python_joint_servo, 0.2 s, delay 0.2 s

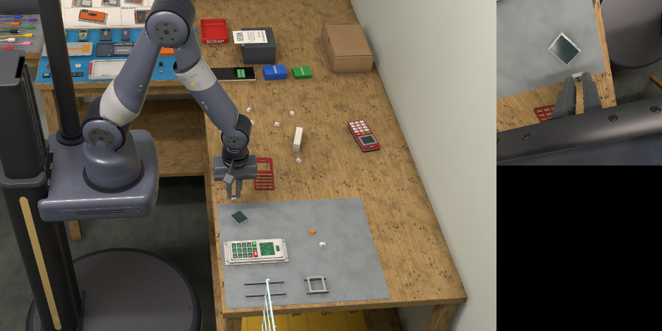R joints 13 33 115 1 33 76, 378 -72 66, 0 1 -100, -100 -1 0, 12. Torso joints 535. Base. Camera 223 -1339 1410, 11 71 -70, 99 -11 4
arm.servo_j([0.229, 0.577, 2.002, 0.016, 0.568, 1.321])
arm.gripper.move(0.012)
torso.move(0.535)
base.move(0.000, 0.000, 0.000)

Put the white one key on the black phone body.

arm.servo_j([0.410, 0.637, 1.889, 0.009, 0.622, 0.351])
arm.gripper.move(0.009)
